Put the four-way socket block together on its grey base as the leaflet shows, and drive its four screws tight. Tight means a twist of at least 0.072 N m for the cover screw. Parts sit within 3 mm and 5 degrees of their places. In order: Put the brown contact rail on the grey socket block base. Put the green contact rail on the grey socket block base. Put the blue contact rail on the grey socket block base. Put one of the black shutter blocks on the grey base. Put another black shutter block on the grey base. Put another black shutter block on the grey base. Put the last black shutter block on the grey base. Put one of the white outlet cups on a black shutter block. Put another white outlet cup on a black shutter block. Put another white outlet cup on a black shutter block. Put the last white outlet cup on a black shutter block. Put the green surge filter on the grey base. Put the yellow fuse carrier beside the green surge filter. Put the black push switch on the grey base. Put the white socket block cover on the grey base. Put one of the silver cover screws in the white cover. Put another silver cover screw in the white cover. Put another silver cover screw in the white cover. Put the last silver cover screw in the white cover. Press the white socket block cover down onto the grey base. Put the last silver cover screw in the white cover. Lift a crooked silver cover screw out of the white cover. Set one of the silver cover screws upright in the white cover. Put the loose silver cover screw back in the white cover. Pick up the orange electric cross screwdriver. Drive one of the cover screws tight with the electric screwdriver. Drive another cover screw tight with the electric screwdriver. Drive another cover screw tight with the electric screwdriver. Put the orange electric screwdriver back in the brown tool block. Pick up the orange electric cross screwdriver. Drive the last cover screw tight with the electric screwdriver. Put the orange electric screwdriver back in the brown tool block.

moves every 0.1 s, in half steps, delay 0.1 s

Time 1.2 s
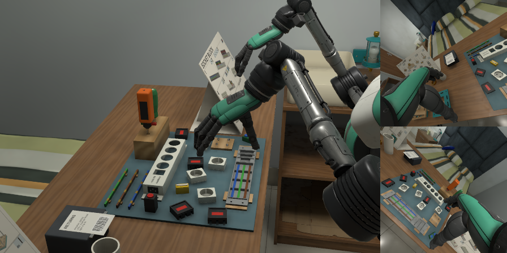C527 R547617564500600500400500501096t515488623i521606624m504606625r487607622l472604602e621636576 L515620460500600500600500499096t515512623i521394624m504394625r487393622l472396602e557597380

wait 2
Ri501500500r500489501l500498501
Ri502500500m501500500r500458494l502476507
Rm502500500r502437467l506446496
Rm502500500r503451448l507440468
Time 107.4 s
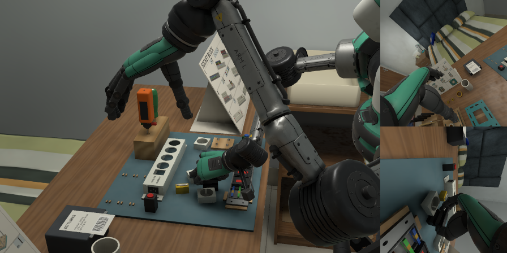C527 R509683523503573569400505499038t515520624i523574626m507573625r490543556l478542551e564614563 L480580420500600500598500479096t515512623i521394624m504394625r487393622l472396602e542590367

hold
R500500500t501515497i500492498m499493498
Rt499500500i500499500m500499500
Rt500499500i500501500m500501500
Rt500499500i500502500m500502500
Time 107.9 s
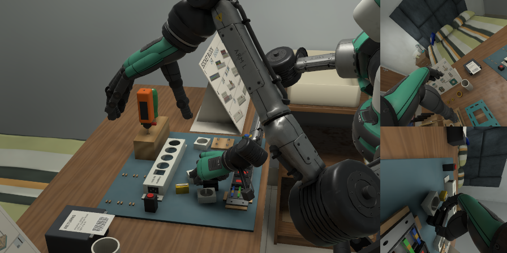C527 R508683523503573569400505499041t515518624i524574626m506574625r490543556l478542551e564614563 L480580420500600500598500479096t515512623i521394624m504394625r487393622l472396602e542590367

Rt500499500i500502500m500502500
Rt500498500i500503500m500503500
Rt500493500i500506500m500506500r500498503l500499503
Rt500495500i500505500r500499503
Rr500498506l501498506
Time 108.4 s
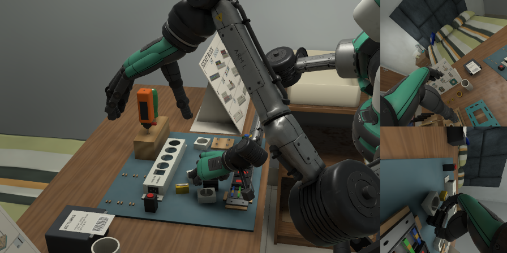C527 R509683523503573569400505499051t515513624i524580626m506580625r490542558l478541552e564614563 L480580420500600500598500479096t515512623i521394624m504394625r487393622l472396602e542590367

Rr500500504l500499503
R500492500r500500504l500500503
R500480500r500500502l500500502
R500468500r500500502
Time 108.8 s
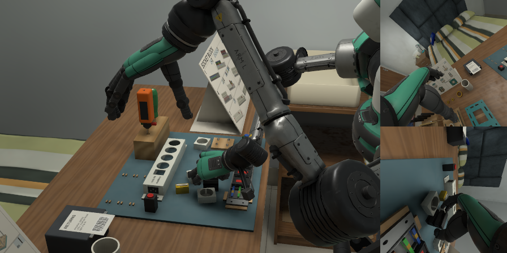C527 R509682523503573569400505499055t515512624i524582626m506581625r490541563l478540557e564614563 L480580420500600500598500479096t515512623i521394624m504394625r487393622l472396602e542590367

R500464500r500500502l501500501e499478508
R501472502l501500501
Rr500499501
hold
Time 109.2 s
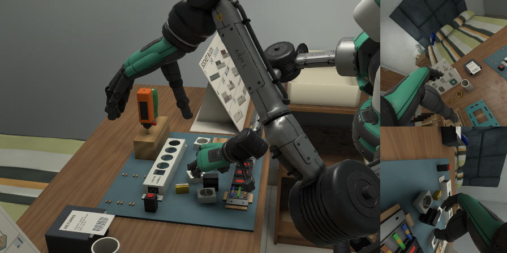C527 R509676523503573568400505499055t515512624i524582626m506581625r490541565l479540559e564610564 L480580420500600500598500478096t515512623i521394624m504394625r487393622l472396602e542590367

Rr500499501l500499501
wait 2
Rt500498501i499503501m500495498
Rt500491501i497512501m499482489
Rt500483500i494519499m499469471
Rt500480498i494518497m500470459
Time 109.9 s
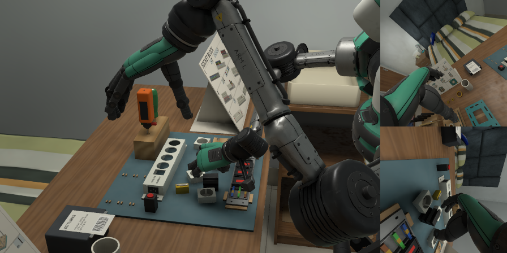C527 R509676523503573569400505499057t515508625i523587627m506573621r490540566l478539560e564610564 L480580420500600500598500479096t515512623i521394624m504394625r487393622l472396602e542590367

Ri495511497m501485466
Rm501495481
Rm500499492
hold
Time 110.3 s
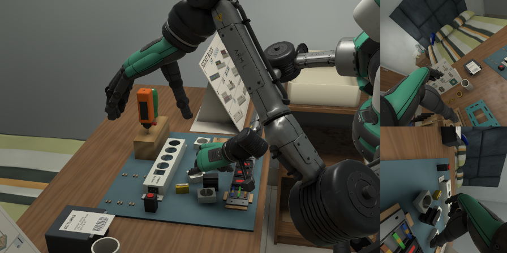C527 R509676523503573569400505499071t515489623i516605624m506545578r490540566l478539560e564610564 L480580420500600500598500479096t515512623i521394624m504394625r487393622l472396602e542590367

hold
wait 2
R500492500493500501500t500507502i499493502
R500486503484500500500t500512501i499486502
R499486506470502501500t501515501i500483501
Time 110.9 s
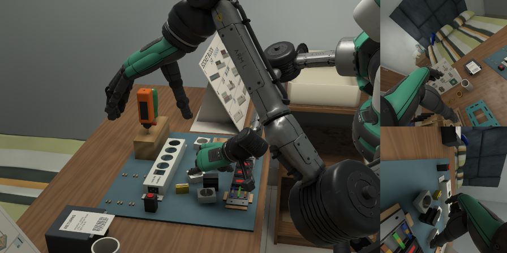C527 R509676523503574568400505499069t515490623i515603624m506544575r490540566l478539560e564610565 L480580420500600500598500479096t515512623i521394624m504394625r487393622l472396602e542590367

R500490510457502502500t500511500i500488500
R500492513446502501500t500510500i500490500
R501492514439502501500t500505500i500495500e572492568
R501494514436502501500t500504500i500496500
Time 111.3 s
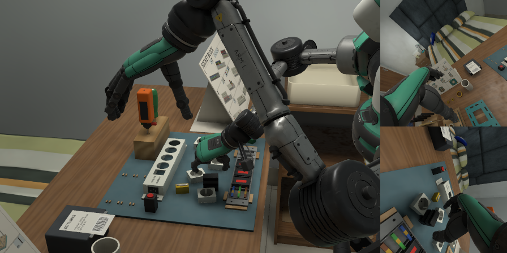C527 R508674524503589546400504499043t515506625i515585625m506544575r490540566l478539560e573609575 L480580420500600500598500478096t515512623i521394624m504394625r487393622l472396602e542590367

R501496514435502499500t500503500
R500500513435502499500t500503500
R500500513433502501500t500501500i500498500
R501502514433502501500t500505500i500493500m500500498r500500498l501501499
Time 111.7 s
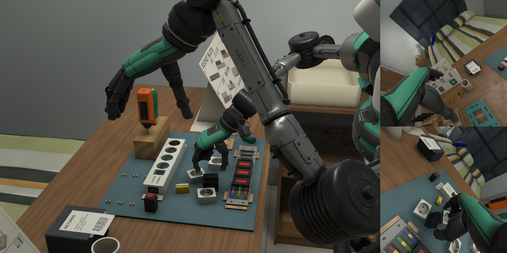C527 R509674525503600503400503500037t515511625i515581625m506544575r490540566l478539560e588609586 L480580420500600500598500478096t515512623i521394624m504394625r487393622l472396602e542590367

R501504514433500501500t500501500i500499500m500500499r500500499l501500500
R500506513439500501500i500503500r500500501
R499506511447502502500i500504500m500500501r500500501e533496512
R499508508460502502500
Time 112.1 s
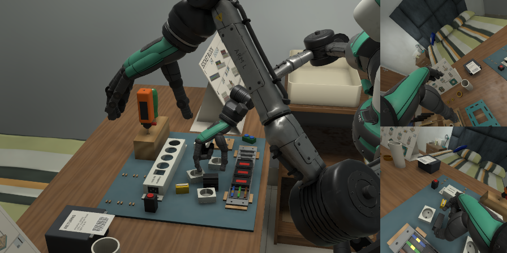C527 R509674526501592460400501499034t515513625i515579625m506544574r490540566l479539559e601609591 L480580421500600500598500478096t515512623i521394624m504394625r487393622l472396602e542590367

R499506506472500500500
R500506503484500500500
hold
hold
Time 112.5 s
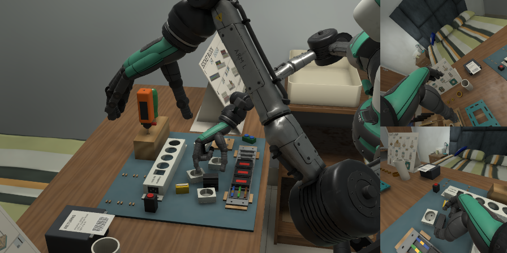C527 R509675526500581442400500500035t515512625i515581625m506544574r490540566l479539560e604609592 L480580420500600500598500479096t515512623i521394624m504394625r487393622l472396602e542590367

hold
R503508500500502500500
R503518500500506500500
R504528502500508500500
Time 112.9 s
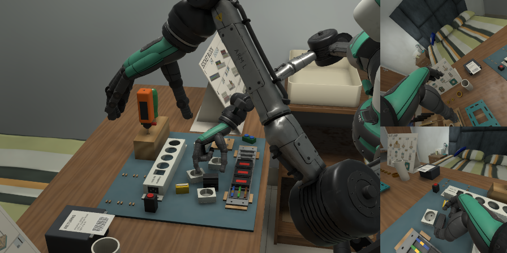C527 R509676527499581441400500501035t515512625i515581625m506544574r490540566l479539560e604609592 L480580420500600500598500479096t515512623i521394624m504394625r487393622l472396602e542590367

R503530500500508500500
R501530502500506500500
R501528502
hold
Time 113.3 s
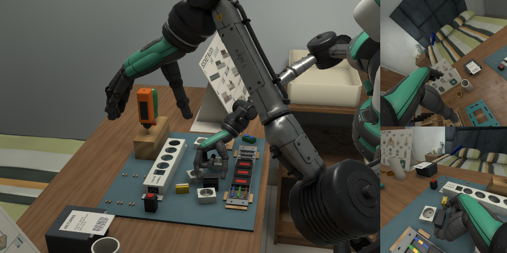C527 R509682527496581441400500506035t515512625i515581625m506544574r490540566l479539560e604611591 L480580420500600500598500479096t515512623i521394624m504394625r487393622l472396602e542590367

R500506500
hold
Rt500503500i500497500
Rt500505500i500495500
Rt500505500i500495500
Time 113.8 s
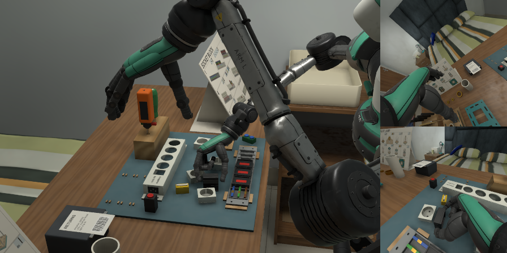C527 R509683527496581441400500506033t515514625i515579625m506544574r490540566l479539560e603612591 L480580420500600500598500479096t515512623i521394624m504394625r487393622l472396602e542590367

Rt500505500i500495500
Rt500504500i500495500
Rt500504500i500495500
Rt500505499i500494499
Rt501516496i502484496m500500497r500500497l500500498
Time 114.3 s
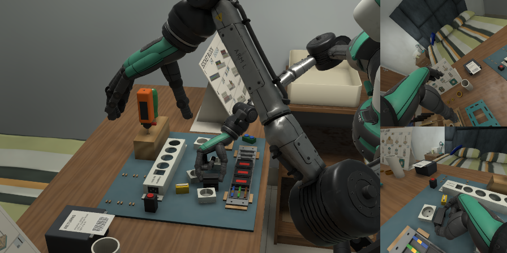C527 R509683527496581441400500506026t515518625i515575626m506544574r490540566l479539560e603612591 L480580420500600500598500479096t515512623i521394624m504394625r487393622l472396602e542590367

Rt502526493i503474493l500500497
Rt502528492i503473492m500500497r500500497
Rt502529492i503472492m500500497r500500497l501501497
Rm500500497r500500497
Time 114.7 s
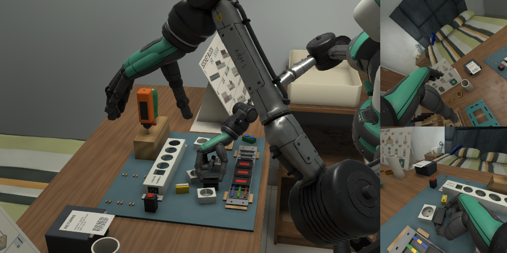C527 R509683527496581441400500506023t515520624i514573625m506544571r490540563l479539557e603612591 L480580420500600500598500479096t515512623i521394624m504394625r487393622l472396602e542590367

Rm500500497r500500497l501501498
Ri505472491m500500497r500500497l500500498
hold
Rm500500497r500501497l500500498
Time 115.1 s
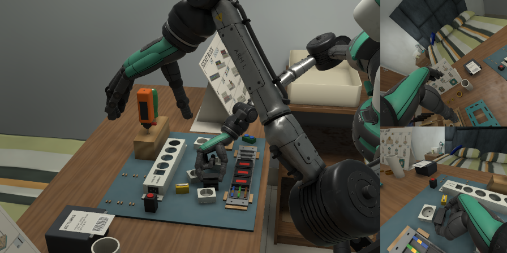C527 R509683527496581441400500506023t515520624i515573625m506544567r490540559l479540554e603612591 L480580420500600500598500479096t515512623i521394624m504394625r487393622l472396602e542590367

R500492500
R499476498503500500500
R496462493510500500500m500501498r500501499l500501499
R492456484523500499500
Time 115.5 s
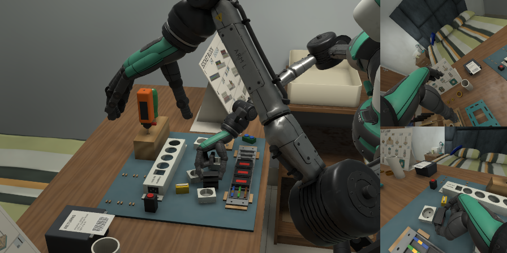C527 R509681527496582442400500506023t515520624i515572625m506544564r490541557l479540552e603612591 L480580421500600500598500479096t515512623i521394624m504394625r487393622l472396602e542590367

R485460476536498499500
R479470471546498499500r499502499l500501499
R476480468550498498500e433498475
R476488465551500499500e422498466
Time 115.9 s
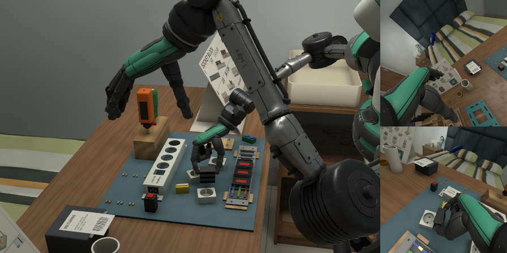C527 R506674523498593465400500505024t515520624i515572625m506545563r490542556l478541551e598611590 L480579420500600500598500479096t515512623i521394624m504394625r487393622l472396602e542590367

R476494465552498501500
R478498464552498501500
R478504464554498499500
R478504464554498499500
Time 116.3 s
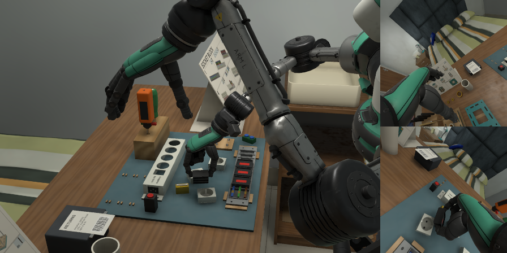C527 R501674517499600499400499504024t515520624i515572625m506545563r490543556l478542551e583611582 L480579421500600500598500479096t515512623i521394624m504394625r487393622l472396602e542590367

R479508463554498499500
R478508464552498501500e423494416
R481512464551498499500e429494408
R479512465552498501500
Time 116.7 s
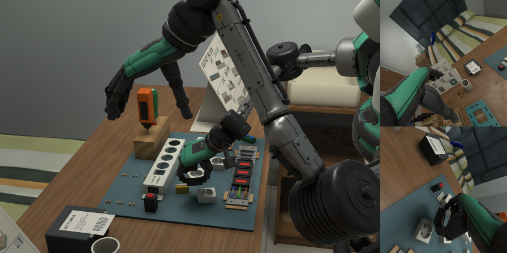C527 R496675512500594535400499502024t515520624i515572625m506545563r490543556l478542551e566611568 L480580420500600500598500479096t515512623i521394624m504394625r487393622l472396602e542590367

R481518464552498501500
R479524465552498501500
R480532470548498499500
R483538473543498501500t504529491
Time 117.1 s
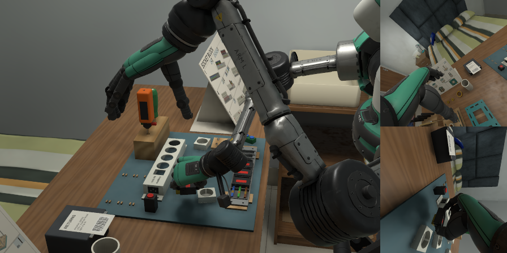C527 R492678506500575566400499501024t515520624i515572625m506545563r490543556l478542551e555612548 L480580420500600500598500479096t515512623i521394624m504394625r487393622l472396602e542590367

R488540479533498502500
R494540487520498502500
R498532494508500501500
R500516500503500500500
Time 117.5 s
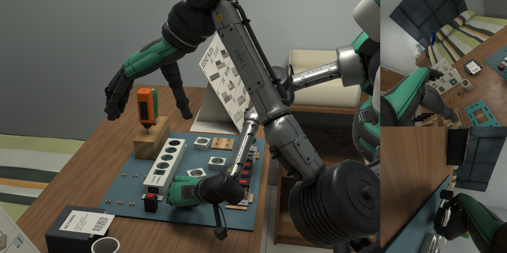C527 R489686503499560580400499500023t516520624i515573625m506545563r490543556l478542551e553617531 L480580420500600500598500479096t515512623i521394624m504394625r487393622l472396602e542590367

hold
hold
hold
R499506498
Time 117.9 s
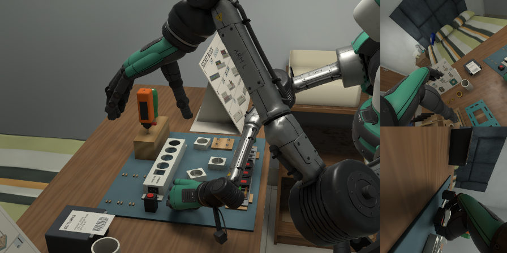C527 R489687503499560580400499500023t516520624i515573625m506545563r490543556l478542551e553619530 L480580421500600500598500478096t515512623i521394624m504394625r487393622l472396602e542590367

R497512500e499500493
R500512500
Rt501528492
R500500500
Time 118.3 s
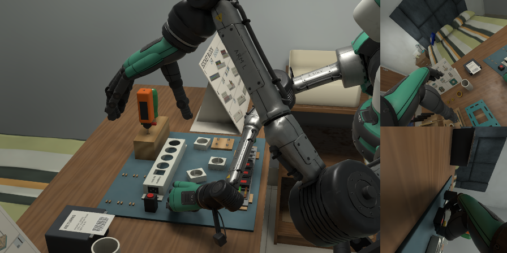C527 R489689503499560580400499500023t516520624i515573625m506545563r490543556l478542551e553619529 L480580420500600500598500479096t515512623i521394624m504394625r487393622l472396602e542590367

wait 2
Rt501515497i502485497
Rt501500500i500499500
Rt500499500i500501500
Rt500499500i500501500
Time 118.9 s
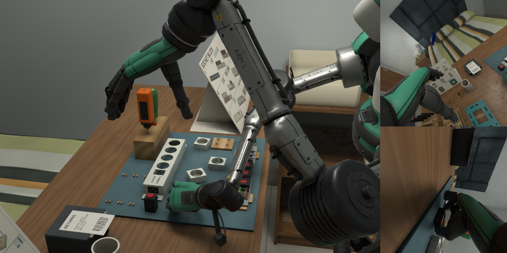C527 R489689503499560580400499500026t516518624i515574626m506545563r490543556l478542551e553619529 L480580420500600500598500479096t515512623i521394624m504394625r487393622l472396602e542590367

Rt500499500i500502500
Rt500498500i500502500
Rt500492500i500507500m500499504r500499504l500499503
Rt499494500i500505500m500499506
Rt499497500m500500506r500498507l501498506
Rm500500506l501499503
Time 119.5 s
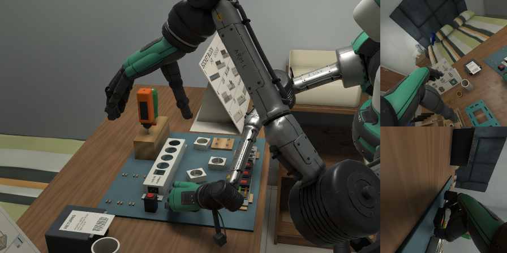C527 R489689503499560580400499500035t516512624i515581626m506544566r490542559l478541553e553619529 L480580420500600500598500479096t515512623i521394624m504394625r487393622l472396602e542590367

R500490500m500500505r500501503
R500476500t500501500m500500504r500500502l500500502
R500464500m500500502r500500502
R501460502
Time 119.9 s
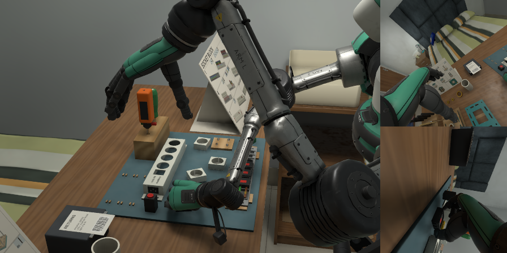C527 R489687503499560580400499500035t515512624i515581626m506544573r490541564l478540557e553618530 L480580420500600500598500479096t515512623i521394624m504394625r487393622l472396602e542590367

R502468499r500499501l500500502
Rr500499501
R500496500l501500501
hold
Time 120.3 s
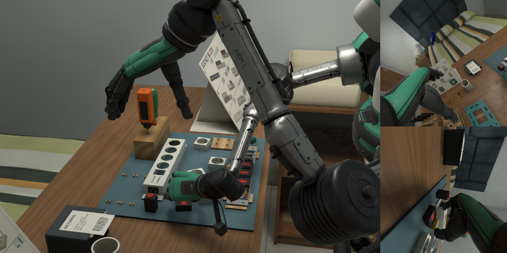C527 R489681503499560580400499500035t515512624i515581626m506544574r490540566l478540559e552615532 L480580421500600500598500479096t515512623i521394624m504394625r487393622l472396602e542590367

hold
Rt500499500i500502500m500500501
Rt500494501i501508501m500501512
Rt500486501i505516501m499513534
Rt500480499i505517499m499543546
Rt500483498i506515498m501557536
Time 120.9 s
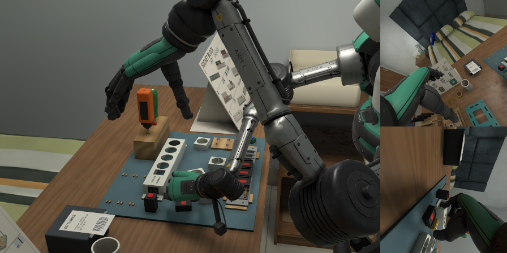C527 R489681503499560580400499500048t515505625i517591627m505545591r490540566l479540559e552615532 L480580420500600500598500479096t515512623i521394624m504394625r487393622l472396602e542590367

Rt500490498i504509498m501544515
Rm501524501
hold
hold
